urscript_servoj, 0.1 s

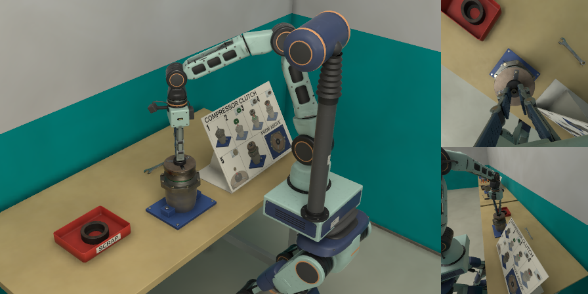R joints 0 16 42 103 -11 66 -7, 386 261 231, -1 0 -100, 80 -60 -1, 20. Torso joints 309. Base. Camera -790 1428 1259, 55 -65 -52, -76 -65 1
servoj([-0.0069, 0.2760, 0.7353, 1.7909, -0.1917, 1.1548, -0.1249])
rq_move(219)
set_torso([0.309])
set_base([0.000, 0.000, 0.0000])

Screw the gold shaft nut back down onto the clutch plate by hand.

servoj([0.0472, 0.2946, 0.8087, 1.7878, -0.2246, 1.1644, -0.5574])
set_base([0.000, 0.000, 0.0001])
